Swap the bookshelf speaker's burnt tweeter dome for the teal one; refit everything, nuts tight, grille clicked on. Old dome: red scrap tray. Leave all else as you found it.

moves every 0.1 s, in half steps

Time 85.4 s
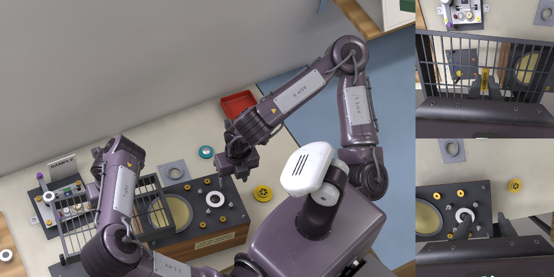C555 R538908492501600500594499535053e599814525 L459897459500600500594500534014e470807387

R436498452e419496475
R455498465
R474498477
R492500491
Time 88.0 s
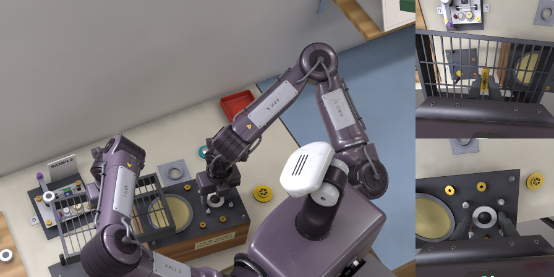C555 R526918484500600500594500535057e582819522 L459897459500600500594500534014e470807386

hold
R504498499500500500497
hold
R503498500500500500497
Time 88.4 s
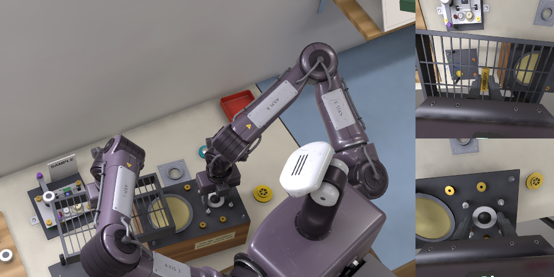C555 R526918484501600500594499535051e582819522 L459898459500600500594500534014e470807386

hold
hold
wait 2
R504486499
R504472499
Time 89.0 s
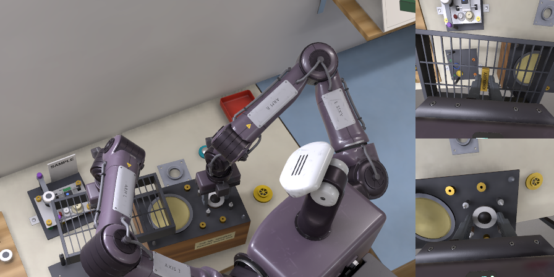C555 R526917484501600500594499535051e582818522 L459898459500600500594500534014e470807386

R504456502e519474494
R509448510
R522462537
R536484567
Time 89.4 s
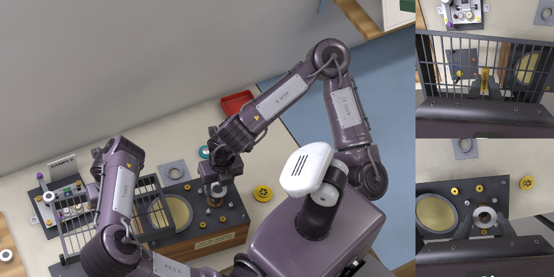C555 R528908487501600500594499535051e590813522 L459897459500600500594500534014e470807386

R546496588
R551500596e577510523
R551502599e574510517
R550504595501500501500e567514512
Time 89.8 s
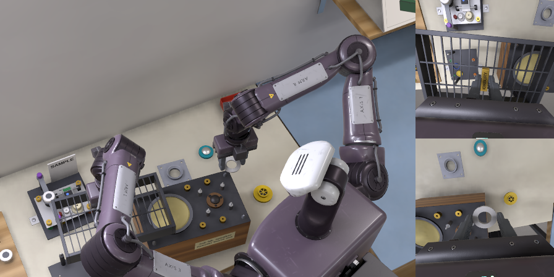C555 R538908509500600499594500535051e607816527 L459897460500600500594500534014e470807387

R549514591e557520510
R546530588
R539554580
R533574567
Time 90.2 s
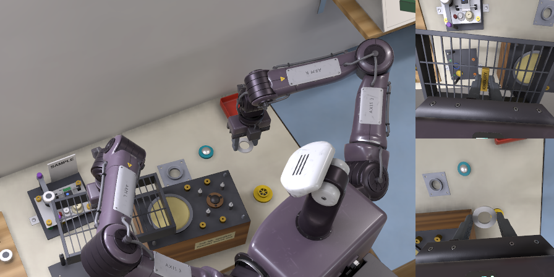C555 R547913526500600500594500535050e619822530 L460897459500600500594500534014e470807386

R524590545e499552520
R514598525e492568524
R508604509e486578523
R503604500e482576519
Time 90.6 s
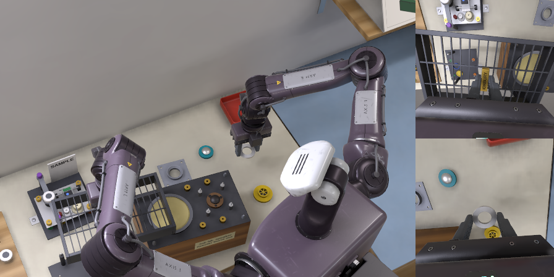C555 R552937536500600500594500535050e619836535 L459897459500600500594500534014e470807387

R502592496e475554511
R500574497e477542507
R500548497e486534505
R500526497501500501508e491526502
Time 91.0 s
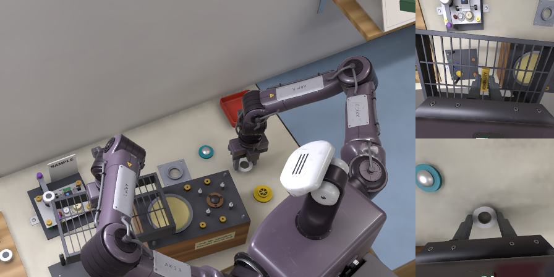C555 R552955536500600500594500535050e615846536 L459897459500600500594500534014e470807386

R500510497
R503502497500500500500
hold
hold
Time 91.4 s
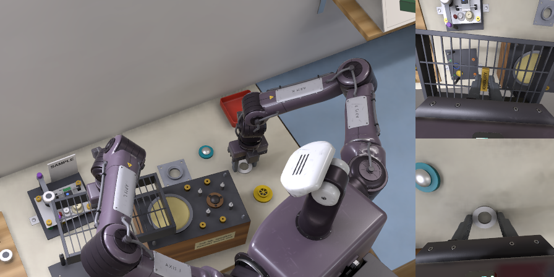C555 R552956535500600500594500535058e615848537 L459897459500600500594500534014e470807386

hold
hold
hold
R501486499
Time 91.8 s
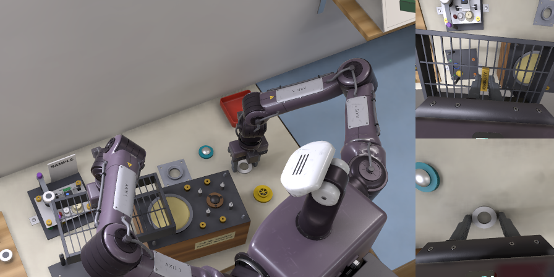C555 R552956535500600500594500535058e615848537 L459897459500600500594500534014e470807387

R501470499
R501444499
R500420497
R499406493
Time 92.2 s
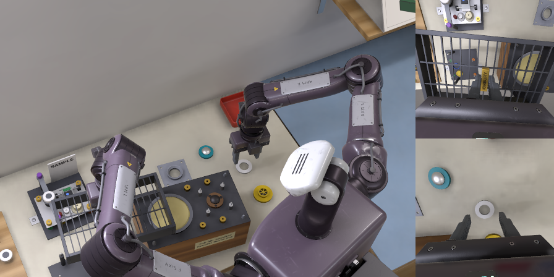C555 R552942536500600500594500535058e619844536 L459897459500600500594500534014e470807386

R498402489
R493404480e498450491
R486408469500500500497e485434486
R480416454e475434484
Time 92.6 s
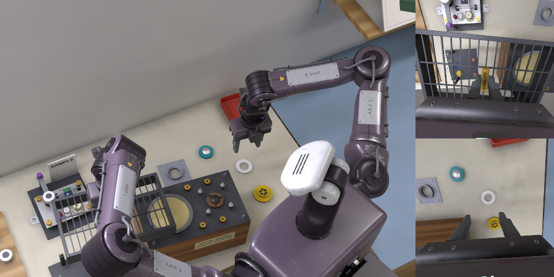C555 R549921530499600500594500535058e621833534 L460898459500600500594500534014e470807387

R474426440e466436482
R469440429e456442480
R465456419e448458484
R460472413e440470487
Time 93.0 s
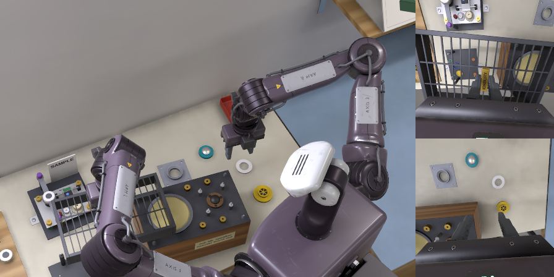C555 R541909514500600501594500535055e613820530 L459897459500600500594500534014e470807387

R458484411e430464479
R460494410e428468476
R460496410499500501497e426482477
R463500413497500500497
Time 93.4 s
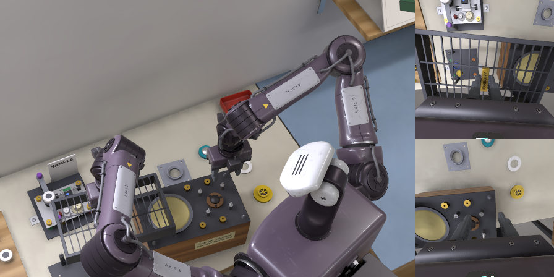C555 R532908494500600500594500535055e598814525 L459898459500600500594500534014e470807387

R466500423
R475498445
R486498467500500500497
R497498484
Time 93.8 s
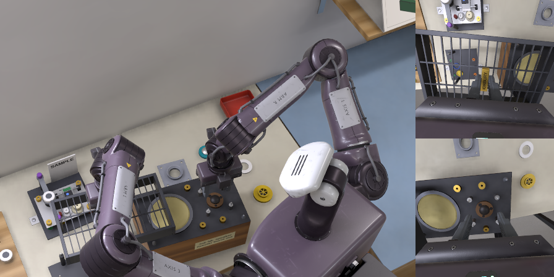C555 R526908483501600500594499535052e586813521 L459898459500600500594500534014e470807387

hold
hold
hold
R503500500
hold
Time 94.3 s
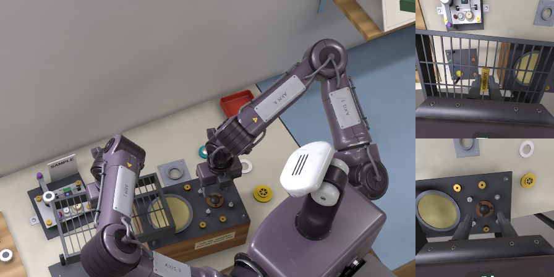C555 R526908484501600500594499535052e586813521 L459897459500600500594500534014e470807387

hold
hold
R503510500
R504524502
R504538502
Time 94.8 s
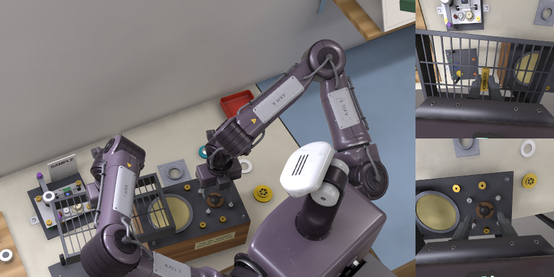C555 R526911484501600500594499535052e585815521 L459897459500600500594500534014e470807386

R503546500
R501540499e484516503
R504526499
R504510499501500501500
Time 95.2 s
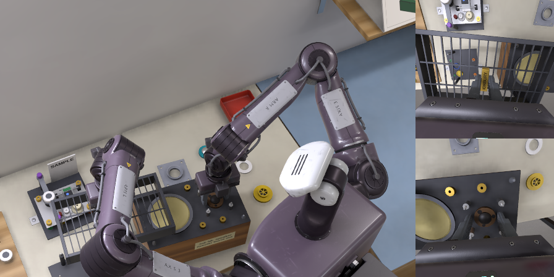C555 R526919484501600500594499535052e582818522 L459898459500600500594500534014e470807387

hold
hold
R503498500499500501497
hold
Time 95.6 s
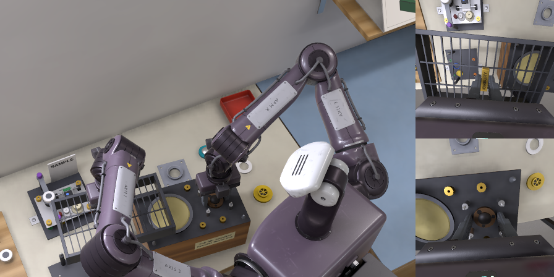C555 R526919484500600500594500535052e582819522 L459897459500600500594500534014e470807386

R503500500500500500500
R504498499500500500497
R504498499
R503498500501500501497
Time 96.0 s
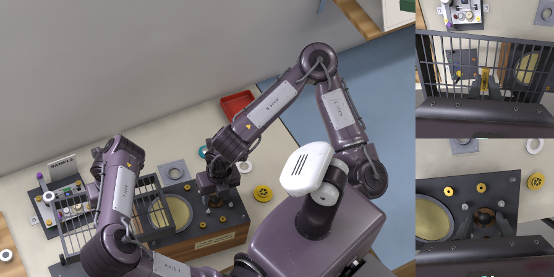C555 R526919484500600499594500535047e582819523 L459898459500600500594500534014e470807387

hold
R503498497500500500500
hold
R503500500
hold
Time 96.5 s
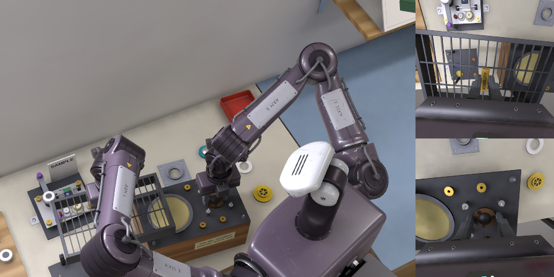C555 R526920484500600500594500535046e582819522 L459898459500600500594500534014e470807386

hold
hold
R504484499
R504468499
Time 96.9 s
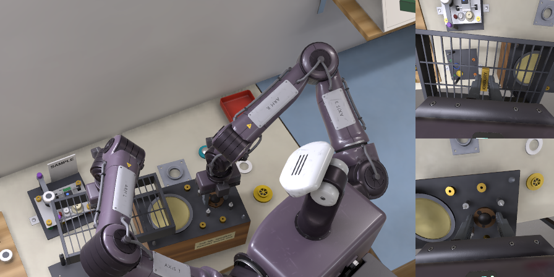C555 R526918484500600500594500535046e582818522 L459898459500600500594500534014e470807386

R504450502
R505440509500502500500
R511454533500510500500
R517478565500520500500e546494513
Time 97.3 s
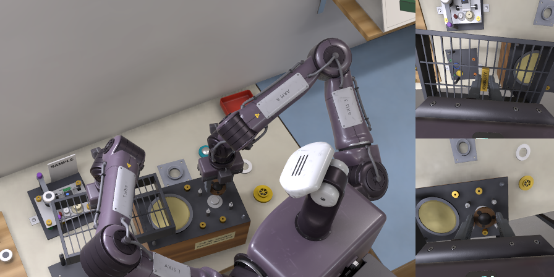C555 R527907489500600500596500529046e589814522 L459897459500600500594500534014e470807386

R523494589500526500500
R528498604500528500500
R528500606500530500500
R528500604501530499500
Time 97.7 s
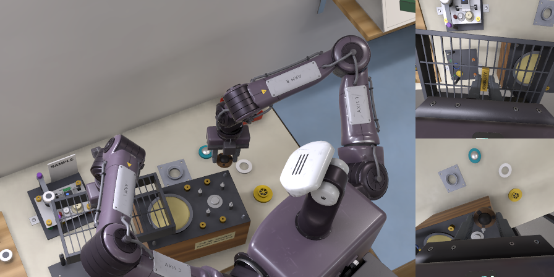C555 R533907512500600499600500507046e602816527 L459898459500600500594500534014e470807387

R528498604501530499500e535510509
R527498602501530501500e532508506
R526498605501530501500
R526498605501530499500
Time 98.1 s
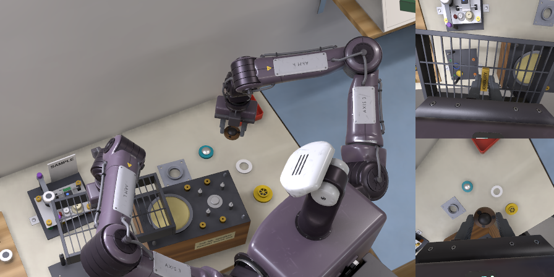C555 R538907536500600499599500484046e610819529 L459897459500600500594500534014e470807386

R526500605501530499500
R527500602501530499500
R525500601501530501500
R525504601501532501500e480510505
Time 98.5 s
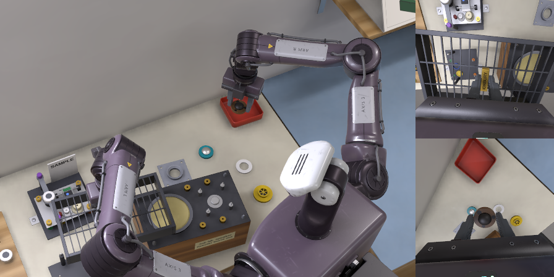C555 R544908559500600499592500461046e612822530 L459897459500600500594500534014e470807386

R525516598501534499500e467514505
R522528593503536500500e460524509
R519544582503536500500
R517556570500536500500
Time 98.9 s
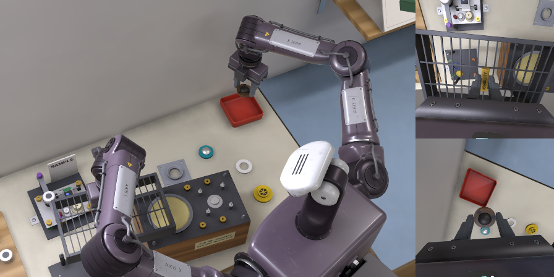C555 R549916580500600499578499437046e606826532 L459897459500600500594500534014e470807386

R514572555500538500500
R512584540503536500500
R508592525503534500500
R503590513501530501500
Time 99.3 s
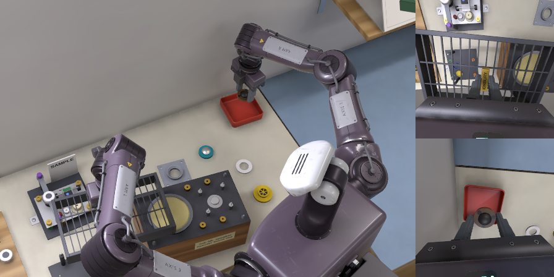C555 R551935589500600499558499418046e599839535 L460897459500600500594500534014e470807386

R503568503501522501500e479564503
R501540499501514501500e487550501
R503518495
hold
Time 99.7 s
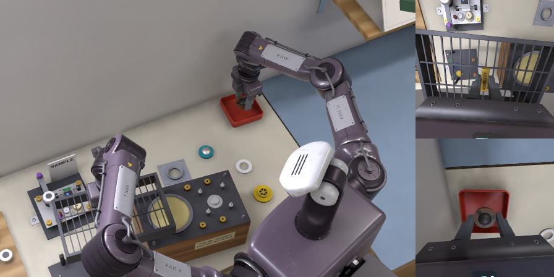C555 R551944589500600500550500414046e598848536 L459897460500600500594500534014e470808386

R502496496
hold
R502500496
R502510496
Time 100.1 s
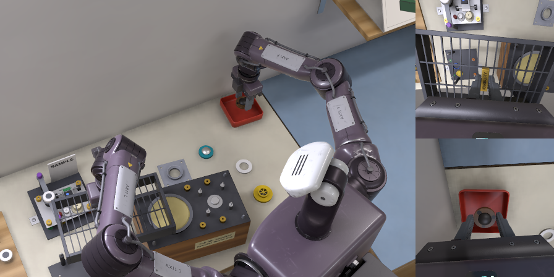C555 R551944589500600500551500414046e598848536 L459897459500600500594500534014e470808386

R502522496
R502536496
R502544496
R503534497
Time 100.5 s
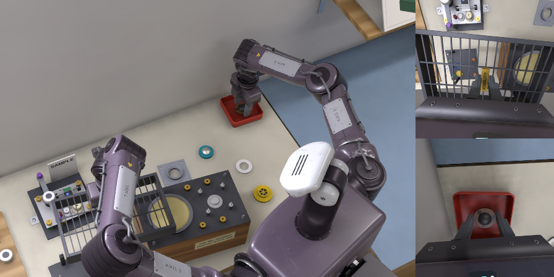C555 R551952589500600500551500414046e596853535 L459897459500600500594500534014e470808386

R502520496500500500506
R502508496
hold
hold
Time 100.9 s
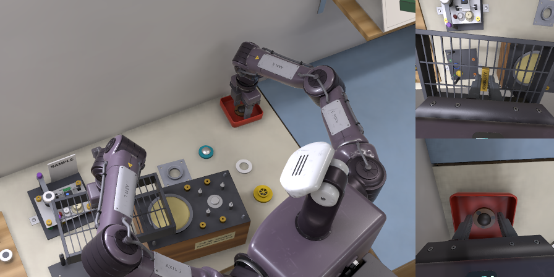C555 R551954589500600499551500414052e595855535 L460897459500600500594500534014e470808386

hold
hold
hold
hold
hold
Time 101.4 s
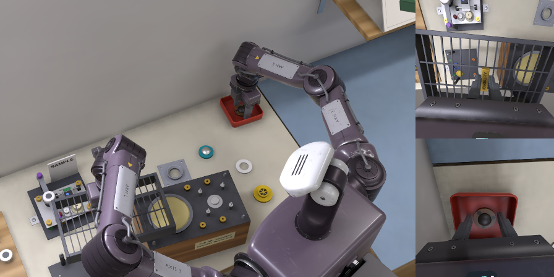C555 R551954589500600500551500414052e595855535 L460897459500600500594500534014e470808386

R500496494
R502496493
R502496493
hold
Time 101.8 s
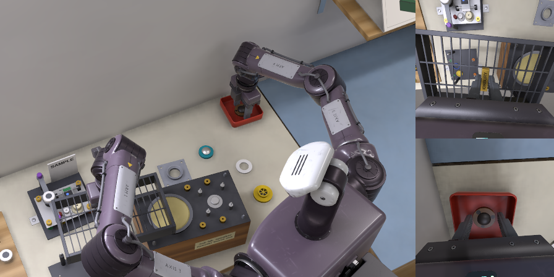C555 R551954589500600500551500414052e596854535 L459897459500600500594500534014e470808386

hold
hold
R502484496500492500500
R502470496500482500500
R499458490500474500500
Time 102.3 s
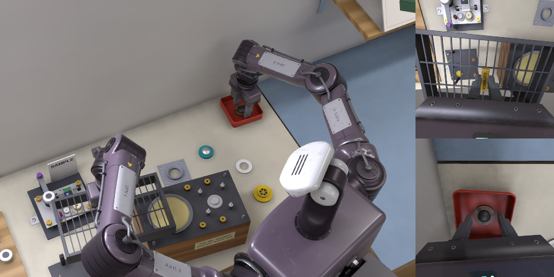C555 R550951589500600499556500417052e596852535 L459897459500600500594500534014e470808386

R495452483500468500500
R491456478501466499500
R486464472501464499500
R481472466500464500500e500488500
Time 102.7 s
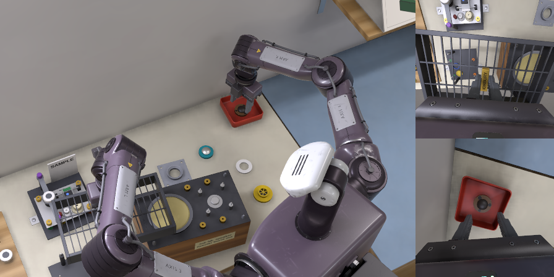C555 R548942585500600500576500435052e599845536 L460897459500600500594500534014e470808386

R477480462500464500500
R473490455500466500500
R468494449500466500500
R468496446499464501500
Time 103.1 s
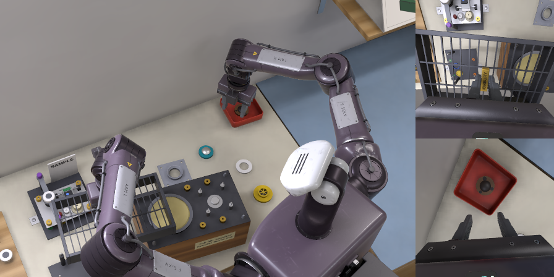C555 R542939576500600500591500458052e600843535 L460898459500600500594500534014e470807386

R466498444500464500500
R465498446500466500500
R465498446500464500500
R466498447500464500500
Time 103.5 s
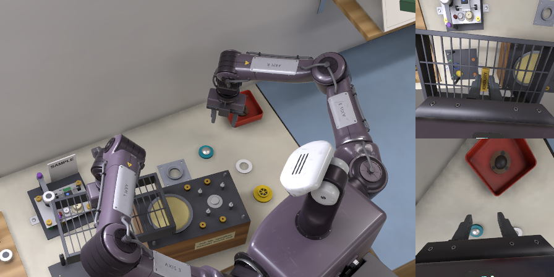C555 R533939564500600500599500485052e597841535 L459897459500600500594500534014e470807386

R468498446500466500500e471488491
R468498446499464501500
R468500449499464501500
R473508455500466500500
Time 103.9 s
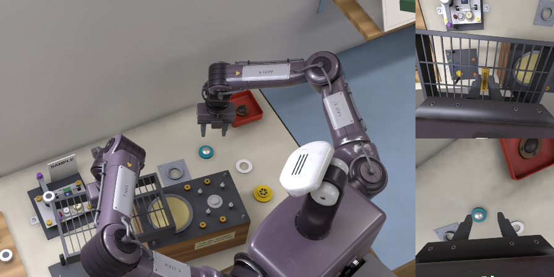C555 R525939552500600500599500513052e592839533 L459897459500600500594500534014e470807386

R478518463500466500500
R489524478500472500500
R496524490500480500500
R502514496500488500500
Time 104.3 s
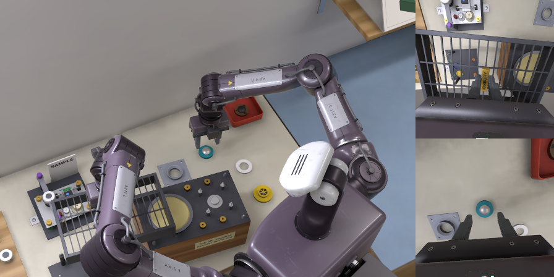C555 R522944547500600500594500533052e587840532 L459898459500600500594500534014e470807386

hold
hold
hold
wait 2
R503500500
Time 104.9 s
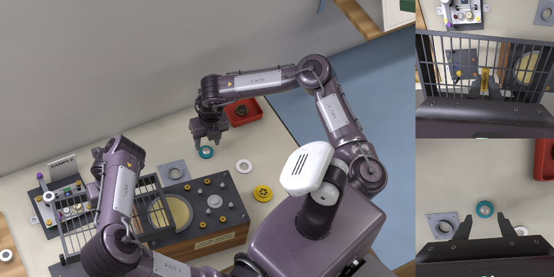C555 R522945547500600500594500535052e587841532 L459897459500600500594500534014e470807386

hold
R503500500
hold
hold
R503506497
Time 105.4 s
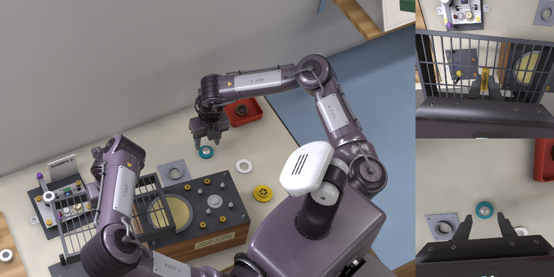C555 R522945547501600500594500535052e587841532 L459897459500600500594500534014e470807386

R503518497
R501532499
R501538499e490538501
R503532500
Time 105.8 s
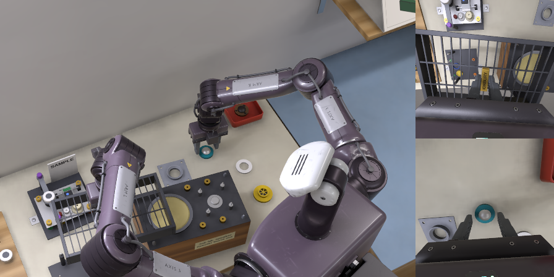C555 R522951547501600500594499535052e586846532 L459897459500600500594500534014e470808386

R504520499
R503508497
hold
hold
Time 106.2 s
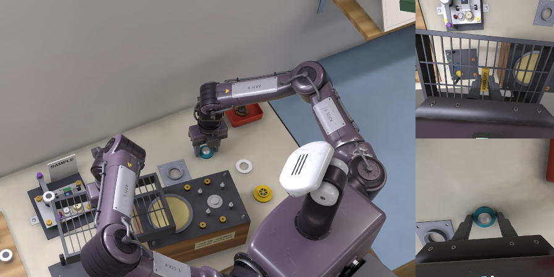C555 R522955547501600500594500535052e586848532 L459897459500600500594500534014e470808386

R501498499500502500497
hold
hold
hold
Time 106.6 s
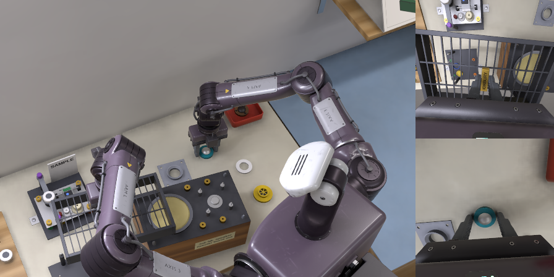C555 R522955547501600500594499534052e585848532 L459897459500600500594500534014e470808386

R504498499501500501497
hold
R501498499500500500497
R501498499
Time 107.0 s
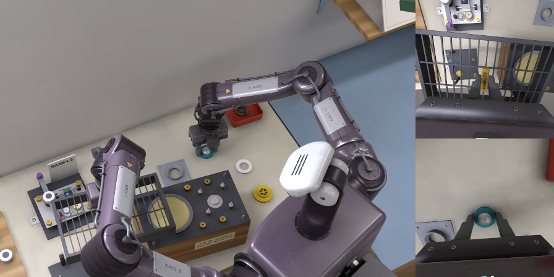C555 R522955547500600500594500534046e586848532 L459897459500600500594500534014e470808386

hold
hold
R503484497
R503466497
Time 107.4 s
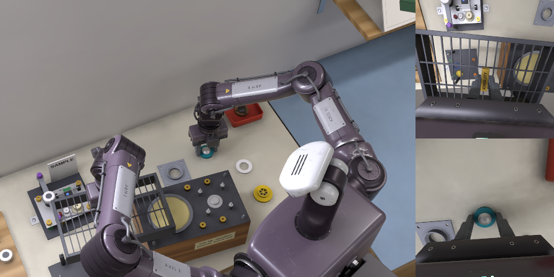C555 R522955547501600500594499535046e586847532 L459898459500600500594500534014e470808386

R501440499
R504418496
R502404490
R502400482
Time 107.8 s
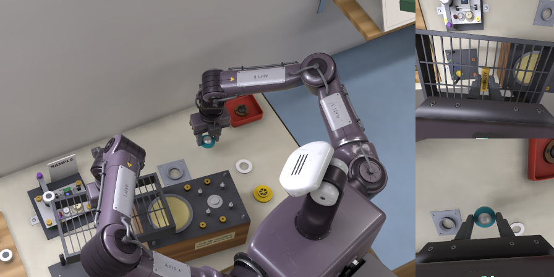C555 R522937547500600500594500534046e590839533 L459897459500600500594500534014e470808386

R505402469
R507408454e510452491
R505422437e508444485
R507436421e503440479
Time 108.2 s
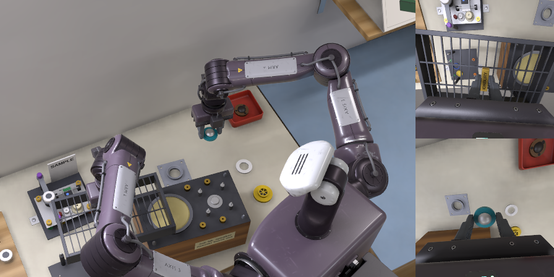C555 R523917537500600500594500534046e595827531 L459897459500600500594500534014e470807386

R510452408e501450480
R509466401e495470486
R510482400e491484490
R510492400e483478483
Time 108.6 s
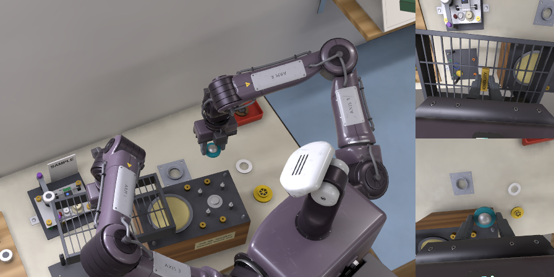C555 R524909516500600501594500534046e595819527 L459898459500600500594500534014e470807386

R509496399e476478482
R509500396e471488486
R510500400e468496488
R509500411e467498487
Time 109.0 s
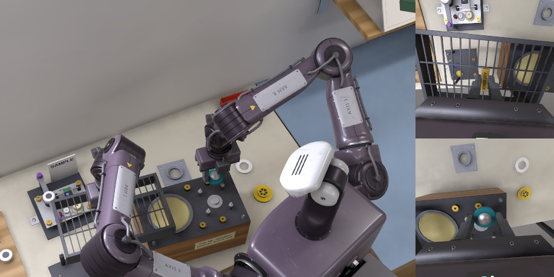C555 R526909494500600501594500534046e589815524 L459897459500600500594500534014e470807387

R507498435
R507498459
R505500482
hold
